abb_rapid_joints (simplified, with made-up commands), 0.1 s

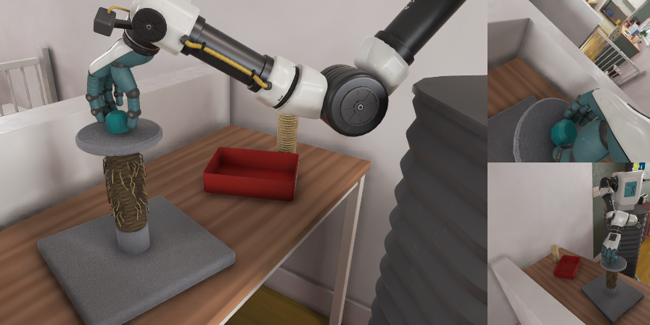R joints 34 -4 85 -24 -88 30, 586 -257 300, 0 1 -100, 82 -57 0, 48, tips 15 15 124, 21 78 126, 4 78 125, -12 79 122, -28 80 109. Torso joints 437. Base. Camera 455 420 536, -12 -89 -44, -99 12 1
MoveAbsJ [34.4,-4.4,85.3,-24.0,-87.9,30.3], v10, fine, tool0;
g_MoveTo 47.7;
Set_thumb [15.0,15.3,124.4];
Set_index [21.3,78.1,125.5];
Set_middle [4.0,78.0,125.3];
Set_ring [-12.4,78.6,122.0];
Set_little [-28.0,80.4,109.3];
Set_torso [437.1];
Set_base [0.0,0.0,0.0];

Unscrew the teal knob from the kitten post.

MoveAbsJ [39.9,-8.1,72.6,-39.7,-93.9,57.0], v800, fine, tool0;
g_MoveTo 47.6;
Set_thumb [14.8,15.4,124.4];
Set_index [21.3,77.9,125.5];
Set_little [-27.9,80.6,109.3];
Set_base [0.2,0.1,0.0];
